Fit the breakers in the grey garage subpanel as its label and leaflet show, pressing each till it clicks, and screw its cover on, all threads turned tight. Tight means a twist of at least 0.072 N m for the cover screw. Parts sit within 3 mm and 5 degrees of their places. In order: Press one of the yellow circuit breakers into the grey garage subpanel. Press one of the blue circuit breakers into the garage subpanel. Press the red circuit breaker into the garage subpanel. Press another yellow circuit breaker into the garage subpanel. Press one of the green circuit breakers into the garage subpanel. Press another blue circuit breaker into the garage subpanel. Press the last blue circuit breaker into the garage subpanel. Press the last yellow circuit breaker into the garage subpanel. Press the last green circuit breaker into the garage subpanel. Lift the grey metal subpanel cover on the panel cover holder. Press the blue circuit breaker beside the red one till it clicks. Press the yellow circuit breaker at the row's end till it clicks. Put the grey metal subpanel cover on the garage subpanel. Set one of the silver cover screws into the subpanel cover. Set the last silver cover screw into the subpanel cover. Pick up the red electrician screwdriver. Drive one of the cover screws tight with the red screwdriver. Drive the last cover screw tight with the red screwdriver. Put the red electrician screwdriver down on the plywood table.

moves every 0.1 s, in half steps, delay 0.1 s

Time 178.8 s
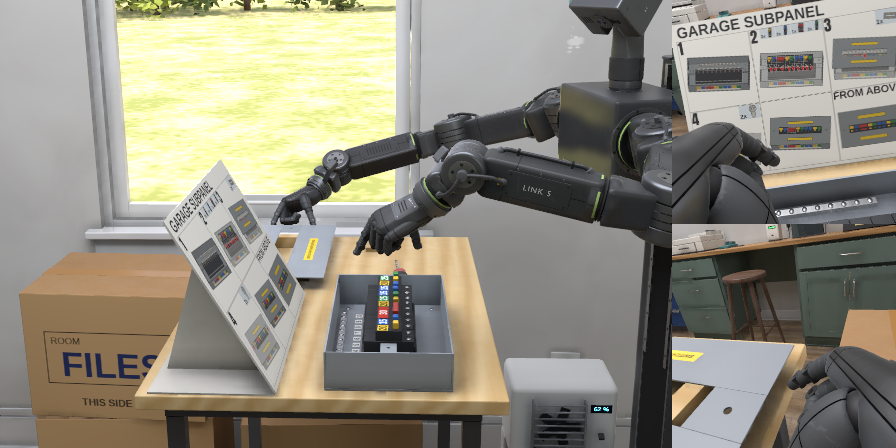C516 R476651769495567426400500507060t513489603i513588604m505536562r491534556l482532550e574605799 L521612608489583555597496524061t512511603i512412604m505463562r492466555l482467550e621590572

L496504585540468501500
L494506584540468501500
L494508584540468501500
L494508584538468502500e482516508
L496508585538468502500
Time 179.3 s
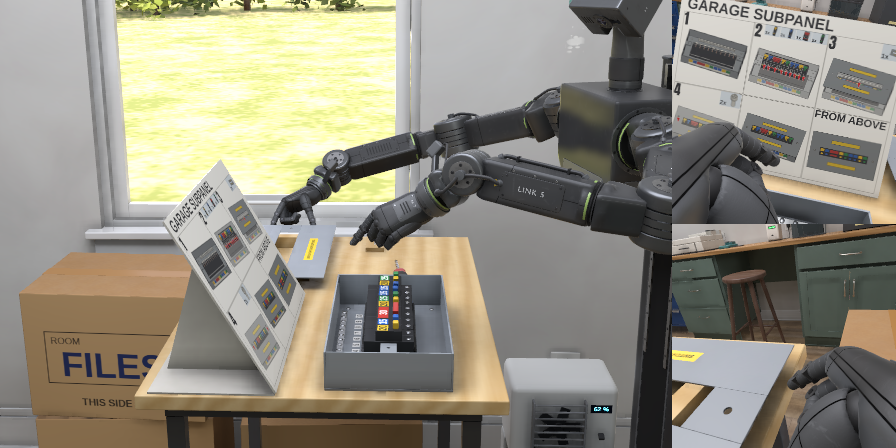C516 R476651769495567426400500507060t513489603i513588604m505536562r491534556l482532550e574605799 L519613626475566571589488543061t512511603i512412604m505463562r492466555l482467550e619593573

L496506585540470504500
L496506585541470502500
L494506584540468501500
L496506582538468500500
L495506580537470501500
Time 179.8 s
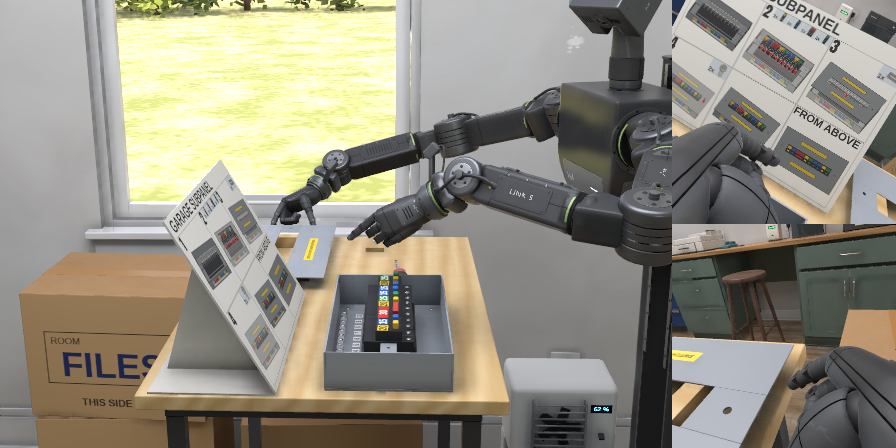C516 R476651770495567426400500507060t513489603i513588604m505536562r491534556l482532550e574605799 L518614641460549578580477555061t512511603i512412604m505463562r492466555l482467550e615597575

L498504568531474501500
L498504552524480503500e467534527
L500500533516486501500e478522518
Le488512511
hold
